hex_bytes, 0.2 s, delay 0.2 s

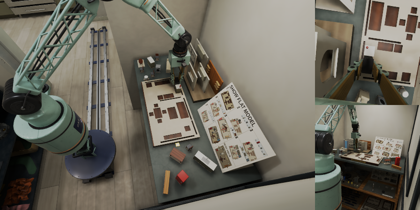R 128 864 760, 0 100 -5, -98 -1 -20, 36. Base. Camera 949, -1 84 54, 100 1 0

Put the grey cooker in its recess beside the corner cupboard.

81A7FB82F8037B5800D85800800800
